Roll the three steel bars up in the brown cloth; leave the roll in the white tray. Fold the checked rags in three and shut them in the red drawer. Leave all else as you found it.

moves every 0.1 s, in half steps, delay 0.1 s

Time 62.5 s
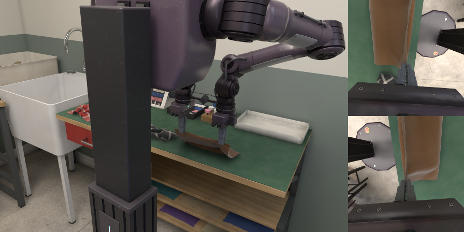C523 R546627483500600500554500584002e604525451 L510627507500600500446500416002e464522553

R488546481 L487546482
R491540487 L489542487
R492534488 L493534490
R495524494 L496524493
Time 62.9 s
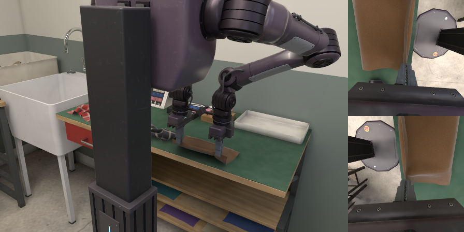C523 R544635481500600500554500584002e602529451 L508636505500600500446500416002e465527552

R497516495 L496516496
hold
hold
hold
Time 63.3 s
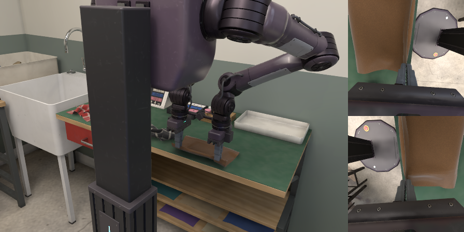C523 R544638480500600500554500584002e601531450 L507639504500600500446500416002e466530551

hold
R499502498 L499502498
R499506498 L499506498
R496510497 L498510496
R496514497 L496514497
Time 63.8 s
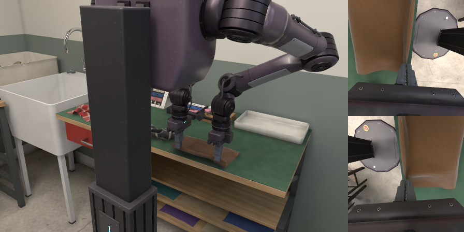C523 R544639480500600500554500584002e601532450 L507640504500600500446500416002e466530551

R498516496 L496516497
R498516496 L498516496
R496512497 L498512496
R496506497502500499520 L497506499500500500520
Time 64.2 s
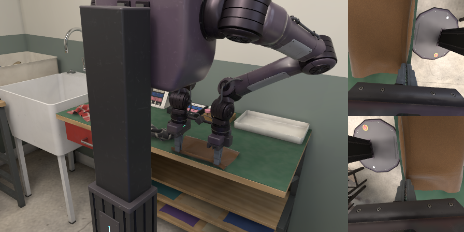C523 R544643479500600500554500584002e600534450 L507643503500600500446500416002e466532550

R499502498 L497502499
hold
hold
hold
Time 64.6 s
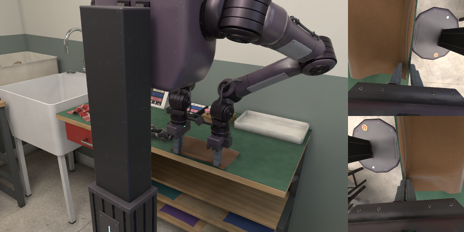C523 R544644479500600500554500584007e600534450 L507644503500600500446500416022e466533550

hold
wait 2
R496496496 L498496496
R495492494 L495492494
R494484492 L492484493
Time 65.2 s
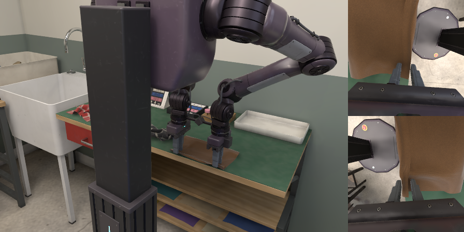C523 R543643479500600500554500584022e600534450 L507644503500600500446500416022e466533550

R494474492 L490476494
R495466498e504480507 L491466500e495476509
R493462508500500500509 L492462511
R493466526 L494466532
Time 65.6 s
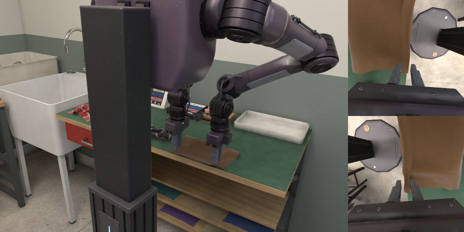C523 R542638478500600501554499584022e601532450 L505639502500600500446500416022e465530551

R495472545500500500521 L496474551
R494484561 L501486569
R493494572498500501518 L502496581
R493498577 L502500586
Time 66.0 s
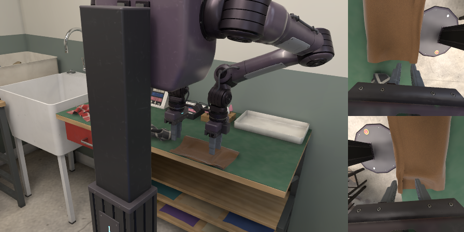C523 R541633487500600501554499584043e599529456 L505633513500600500446500416022e458523554

R495498576500500500510 L502502586e475474508
R495500572 L502502581
R494504565502500499504 L500502573
R497510548 L497504557
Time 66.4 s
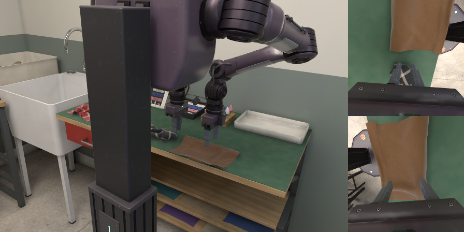C523 R540633505500600500554501584065e592529465 L505634533500600500446500416022e451518556

R498512532 L497504539
R499512516 L496504520
R499510503 L496502506
R501506497e497498504
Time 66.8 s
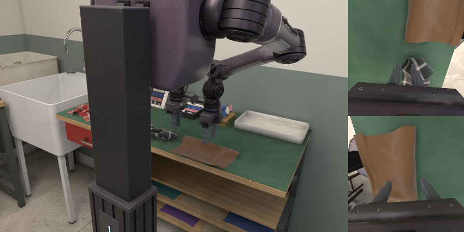C523 R540636513500600500554500584069e587531469 L504635543500600500446500416022e449518556

hold
R501498497
hold
hold
hold
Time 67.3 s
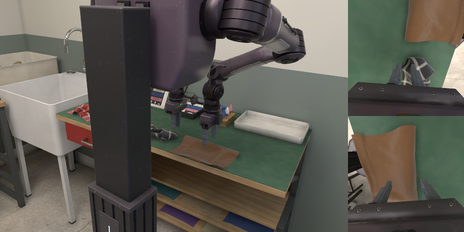C523 R540636513500600500554500584069e587531469 L504635543500600500446500416022e449518556

L503498496
hold
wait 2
R501504497
R501508497
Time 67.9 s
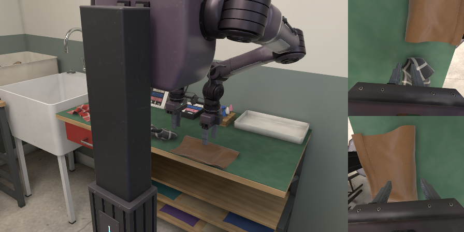C523 R540636513500600500554500584069e587531469 L505635543500600500446500416022e449518556

R499516498
R499522498
R501526497
R501526497
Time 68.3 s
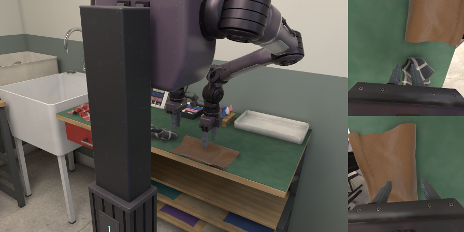C523 R540641513500600500554500584069e586534469 L505635543500600500446500416022e449518556

R501520497
R499514498
R499508498
R501504497500500500493
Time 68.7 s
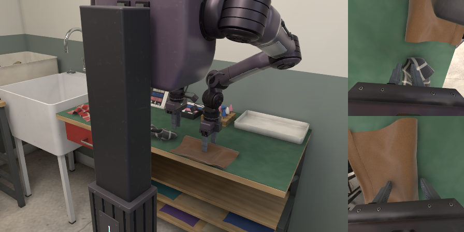C523 R540645513500600500554500584069e584535469 L505635543500600500446500416022e449518556

R502502499
R503500501500500500485
R503498501
R504498503500500500479
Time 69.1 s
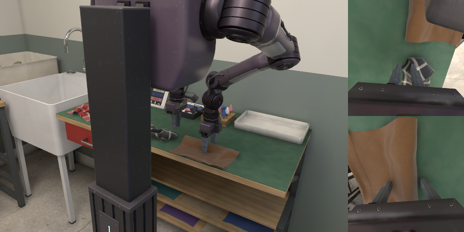C523 R540646514500600500554500584067e584536470 L505635543500600500446500416022e449518556

hold
R503500501502500499490
R504500503
R504498503
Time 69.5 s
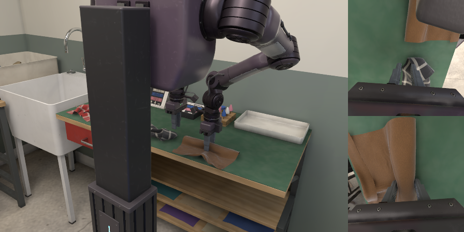C523 R540646514500600500554500584038e584536470 L505635543500600500446500416022e449518556

hold
hold
hold
R502500499500500500492
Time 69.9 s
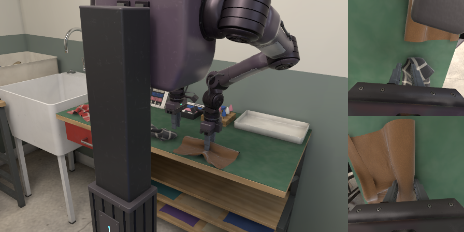C523 R541646515500600500554500584037e584536470 L505635543500600500446500416022e449518556

hold
hold
hold
hold
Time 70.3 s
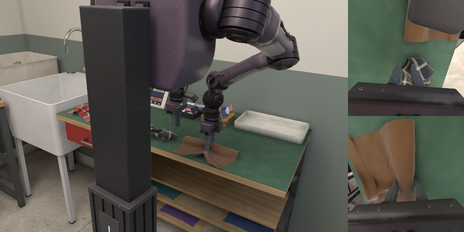C523 R541646515500600500554500584034e583536470 L505635543500600500446500416022e449518556

hold
R501500497500500500490
R501500497500500500490
R501500497502500499490
hold
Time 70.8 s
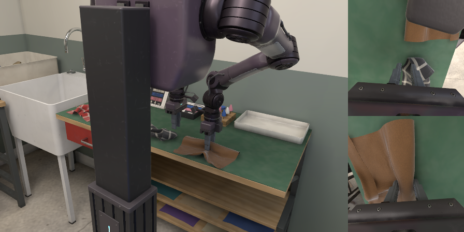C523 R541646515500600499554500584034e583536470 L505635543500600500446500416022e449518556

hold
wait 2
R502496499
R502494499
R502488499
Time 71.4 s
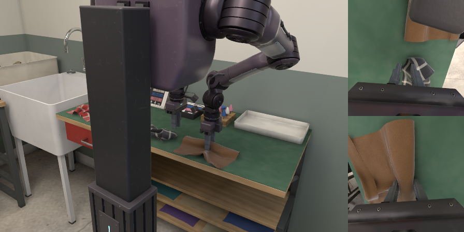C523 R541645515500600500554500584034e584536470 L505635543500600500446500416022e449518556

R503480501
R504470504
R506464508
R509458513
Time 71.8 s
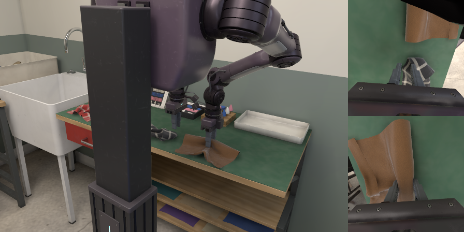C523 R542641516500600500554500584033e585534470 L505635543500600500446500416022e449518556

R511450517500500500490e506470508
R515456517500500500476e504470509
R513468513
hold
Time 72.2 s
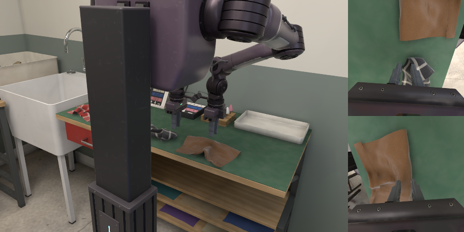C523 R545631521500600500554499584024e587527471 L505635543500600500446500416022e449518556

hold
hold
R501498497
hold
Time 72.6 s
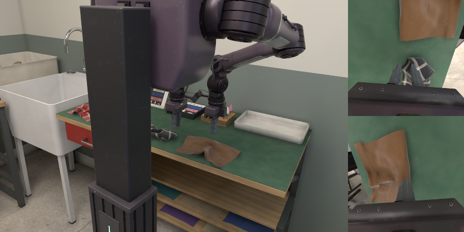C523 R545631521500600500554500584000e587527471 L505635543500600500446500416022e449518556

R501498497500500500508 L501498497500500500505
R505500491 L505498493
R510502484500500500523 L511500490500500500517
R519506475 L518502482
R527508469500500500538 L526500476500500500522
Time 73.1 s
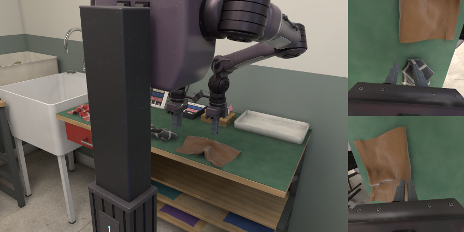C523 R546631519500600500554500584013e588527470 L506635542500600500446500416039e450518556

R532510462 L533500472
R535512458501500502531 L536502469502500499518
R536512455 L535504467
R534510456500500500524 L534502470500500500515
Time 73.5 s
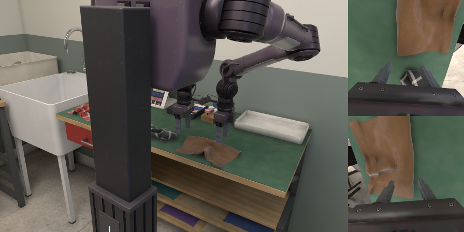C523 R554634511500600500554500584064e594527463 L513636535500600500446500416071e456521555

R532510462 L531500473
R527508469500500500509e518494478 L526502476500500500505e535508489
R517506476 L518502482e530502492
R511502486 L510500488
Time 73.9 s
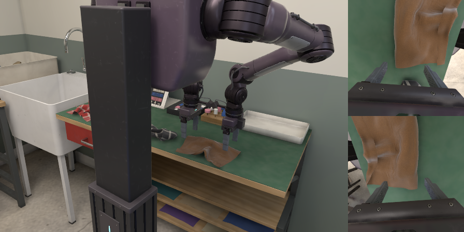C523 R561636504500600500554500584088e600527456 L520637530500600500446500416089e464523553

R503500492
L499498498
R499500498
hold
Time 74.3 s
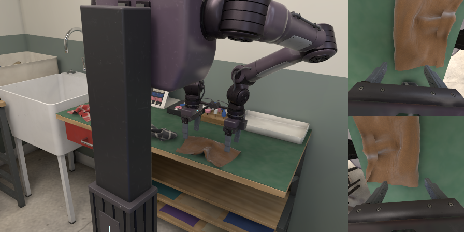C523 R561636502500600500554500584088e601526454 L521637529500600500446500416089e466523553

hold
R499498498500500500497 L499500498500500500497
R499502498 L499504498
R502510499 L501510497
R504518498 L502518499
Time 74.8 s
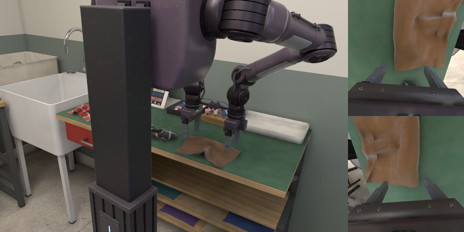C523 R562637502500600500554500584087e601526454 L521637529500600500446500416089e466523553

R504524500500500500491 L500524500500500500490
R503526501 L500526500
R502524499 L500524500
R502518499 L501518497
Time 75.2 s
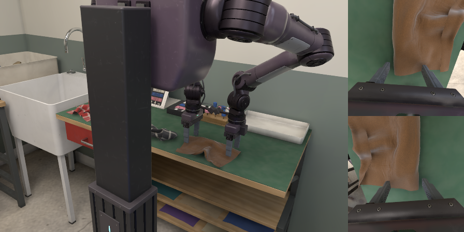C523 R563643503500600500554500584076e600529455 L522643530500600500446500416077e467526552

R500512500 L499514498
R499508498 L500508500
R499506498 L499504498
hold
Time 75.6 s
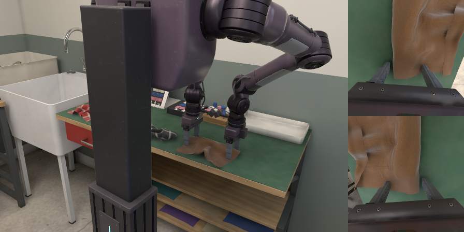C523 R563646503500600500554500584076e599531455 L522646530500600500446500416077e468529551

hold
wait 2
R499500498502500499492 L499500498502500499492
hold
hold
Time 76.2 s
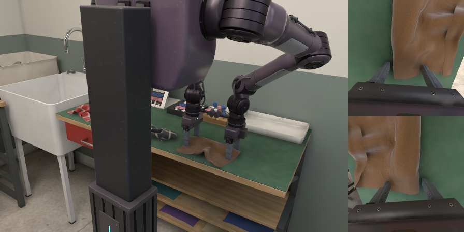C523 R563646503500600500554500584076e599531455 L522646530500600500446500416077e469529551

R498500501500500500500
hold
hold
hold
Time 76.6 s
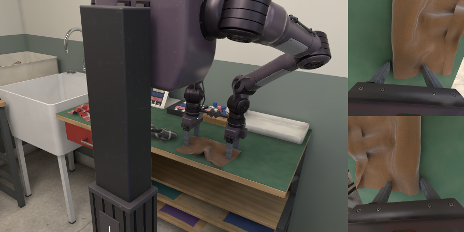C523 R563646503500600500554500584068e599531455 L522646530500600500446500416077e469529551

hold
hold
hold
R500500500502500499492 L501500502500500500492
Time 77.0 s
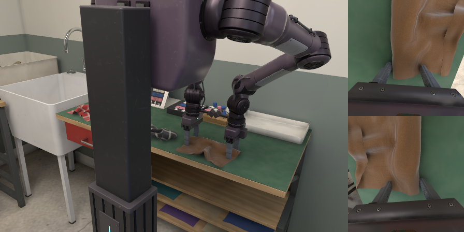C523 R563646503500600500554500584068e599531455 L522646529500600500446500416069e469529551

hold
R501500502500500500485 L503500501502500499490
L503500501502500499490
R499500503500500500490 L503500501500500500494
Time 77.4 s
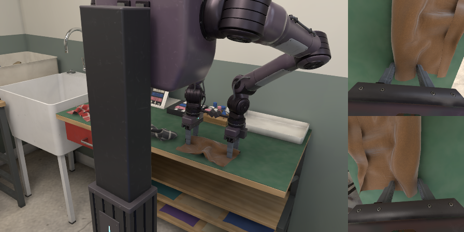C523 R563646503500600500554500584054e598531455 L522646530500600500446500416052e469529550

R499500503502500499490 L503500501
R499500503502500499493 L503500501501500497490
L503500501501500497490
R499500503500500500492 L501500502500498500490
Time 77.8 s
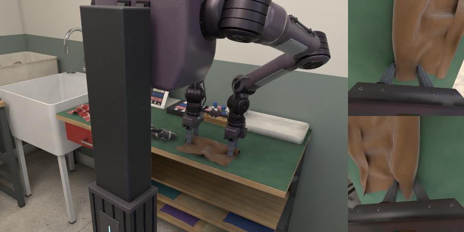C523 R563646504500600500554500584037e598531456 L523646530500600500446500416043e469529550

L501500502500498500490
R499500503500500500492 L502500499500500500490
L503500501502500499490
R499500503502500499492 L503500501502500499490
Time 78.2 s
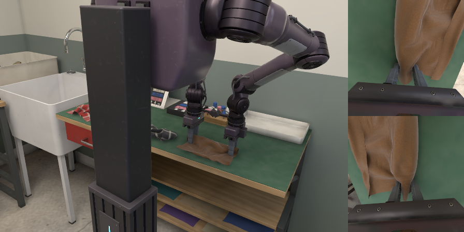C523 R563646504500600499554501584022e598531456 L523646530500600500446500416029e469529550

L502500499500500500490
R501500502500500500494 L502500499500500500490
R499500503 L500500500500500500491
R499500503502500499495 L501500502500500500494
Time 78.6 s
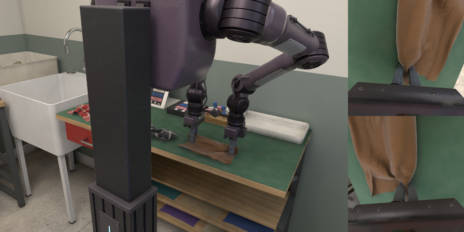C523 R563646505500600500554500584007e598532457 L524646530500600500446500416011e470529550

R499500503 L501500502502500499495
hold
R501500502 L500502500
hold
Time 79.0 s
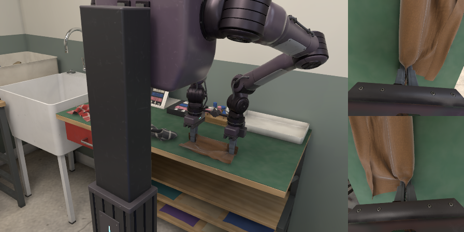C523 R563646505500600500554500584003e597532457 L524646531500600501446500416005e470529550

R498500501500500500500 L501500502500500500490
hold
hold
L500500500
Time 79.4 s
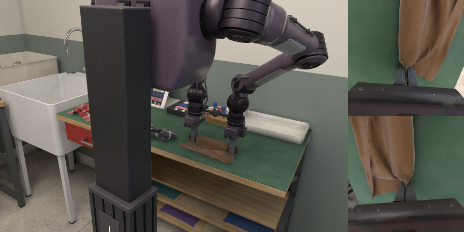C523 R563646506500600500554500584003e597532457 L525646531499600500446500416004e470529550

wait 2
R498498501
R498496501 L499498498
R498494501 L501494497
R497492499 L501492497
R496488500 L501488497
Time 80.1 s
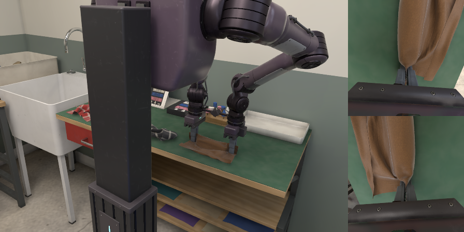C523 R563645506500600500554500584003e597531457 L525645531500600500446500416004e470529550

R496486500 L501486497
R496486500 L503486496
R497486499 L503486496
R498484501 L502484499
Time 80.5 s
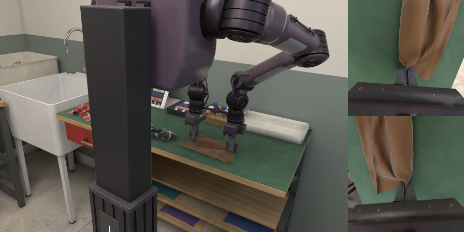C523 R562643506500600500554500584003e598530457 L525643531500600501446500416004e470528550

R499482503 L502484499
R499482503 L503482501
R500482504 L503480501e505486502
R500480504 L504480503e504484503
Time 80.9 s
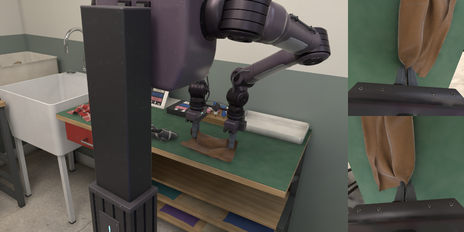C523 R563639507500600500554500584003e599529457 L526639531500600500446500416004e470526551

R500480504 L504480503
R500482504 L503482501
R499484503 L503484501
R500488500 L503488501
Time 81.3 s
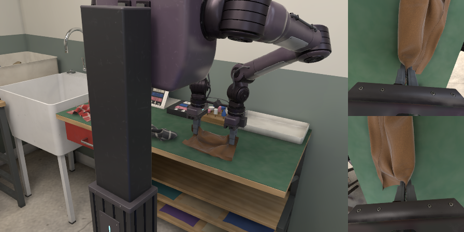C523 R563636509500600500554500584003e599527457 L527636532499600501446500416004e470523551

R500490500 L500490500499500498500
L499494498
hold
hold
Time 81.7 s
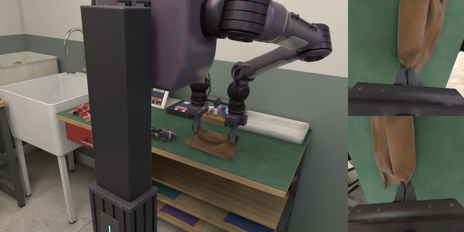C523 R563635509500600500554500584003e599526457 L527635532500600500446500416004e470523552

hold
hold
hold
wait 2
R498494501e497492508 L500494500
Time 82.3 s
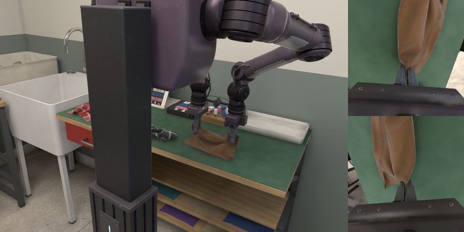C523 R563635509500600500554500584003e599526457 L527635532500600500446500416004e470523552

R502490504 L502488504
R506482508 L504482509
R508476512 L508476512
R510472515 L510472515
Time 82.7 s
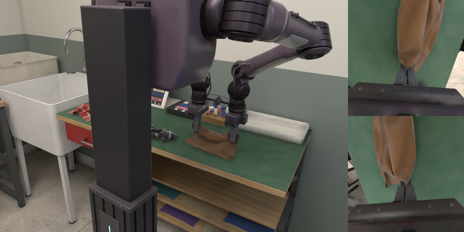C523 R564633510500600500554500584003e599524458 L528633533500600500446500416004e470522552

R511470517 L512468516
R512468519 L512468519
R511468517 L512468519
R512468519 L513470518
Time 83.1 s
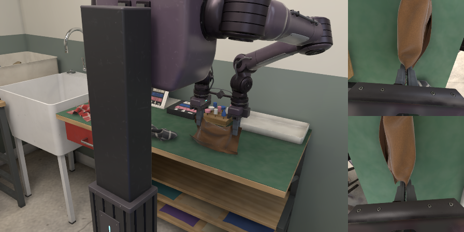C523 R567627514500600500554500584003e599521459 L531627537500600500446500416004e470518553

R512470521 L512472521
R512474521 L513472522
R515474522 L515474522e514482497
R516476523 L515476522
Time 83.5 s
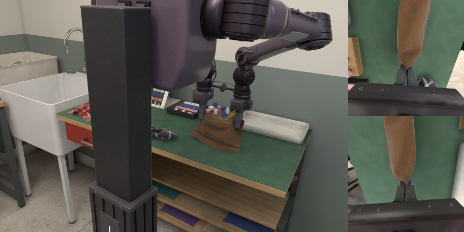C523 R570621520500600500554500584003e599518460 L534621543500600500446500416004e471514553

R514478524 L516478523
R513480522 L513480522
R512482519 L512480519
R506486513 L508484512
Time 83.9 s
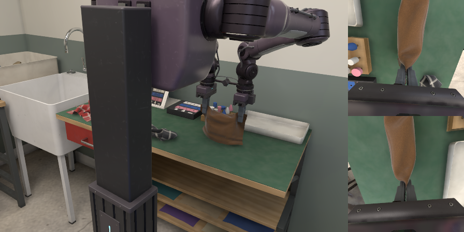C523 R573617525500600500554500584003e598516462 L538617548500600500446500416004e472512552

R504490507 L505490506
R501492502
hold
hold
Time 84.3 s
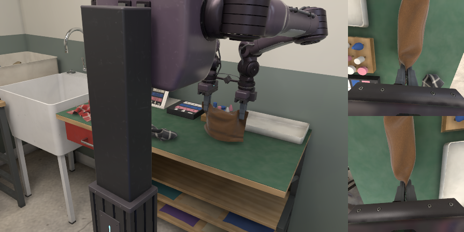C523 R575616527500600500554500584003e597515463 L539616550500600500446500416004e473511552

hold
hold
hold
hold
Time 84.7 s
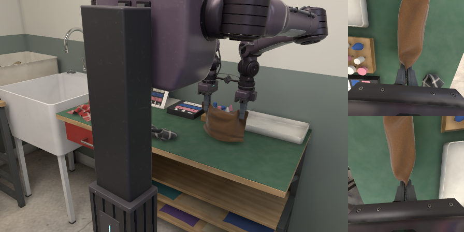C523 R575615527500600500554500584003e597515463 L539616550500600500446500416004e473511552

L496496497
hold
hold
hold
